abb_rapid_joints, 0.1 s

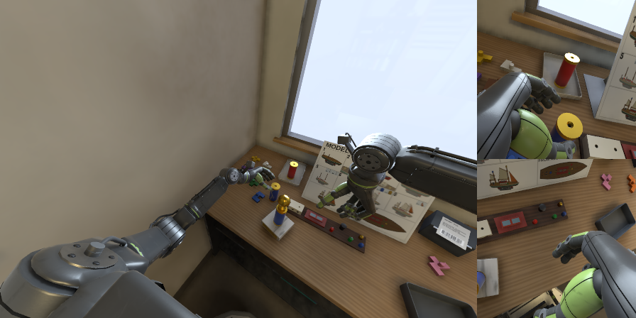R joints 98 29 -96 97 89 -92 129, 472 -84 259, -22 41 -89, 43 -77 -46, 75, tips 15 2 124, 24 92 126, 6 92 125, -10 40 66, -21 40 60. L joints 28 22 -20 75 61 -41 29, 623 136 114, 16 -80 -58, -98 -20 0, 57, tips 15 -13 124, 21 -84 126, 4 -85 125, -12 -83 121, -27 -85 109. Torso joints 459. Base. Head 27 39. Camera 100 39 679, 69 35 -64, 45 -89 0
T_ROB_R: MoveAbsJ [98.0,28.9,-96.0,97.3,89.1,-92.5,129.0], vmax, fine, tool0;
T_ROB_R: g_MoveTo 75.2;
T_ROB_R: Set_thumb [14.9,1.7,124.4];
T_ROB_R: Set_index [23.9,92.0,125.5];
T_ROB_R: Set_middle [6.2,91.9,125.4];
T_ROB_R: Set_ring [-9.6,40.2,66.0];
T_ROB_R: Set_little [-20.9,39.6,59.5];
T_ROB_L: MoveAbsJ [28.1,21.7,-19.7,74.8,61.0,-40.9,28.5], vmax, fine, tool0;
T_ROB_L: g_MoveTo 56.6;
T_ROB_L: Set_thumb [15.3,-13.1,124.3];
T_ROB_L: Set_index [21.2,-84.3,125.6];
T_ROB_L: Set_middle [4.4,-85.1,125.0];
T_ROB_L: Set_ring [-12.4,-83.3,121.5];
T_ROB_L: Set_little [-27.5,-84.6,109.3];
Set_torso [459.2];
Set_base [0.0,0.0,0.0];
Set_head [27.0,39.4];

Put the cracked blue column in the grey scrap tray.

T_ROB_R: g_MoveTo 75.3;
T_ROB_R: Set_thumb [15.1,1.0,124.7];
T_ROB_R: Set_index [23.9,92.5,125.2];
T_ROB_R: Set_middle [6.1,92.3,125.5];
T_ROB_R: Set_ring [-9.6,40.2,66.1];
T_ROB_R: Set_little [-20.7,39.6,59.5];
T_ROB_L: MoveAbsJ [27.7,19.5,-20.3,70.7,63.0,-37.7,24.2], vmax, fine, tool0;
T_ROB_L: g_MoveTo 52.8;
T_ROB_L: Set_thumb [15.3,-11.1,124.3];
T_ROB_L: Set_index [21.2,-82.3,125.6];
T_ROB_L: Set_middle [4.4,-81.9,124.9];
T_ROB_L: Set_ring [-12.4,-83.0,121.4];
T_ROB_L: Set_little [-27.6,-84.7,109.3];
Set_head [26.8,39.4];
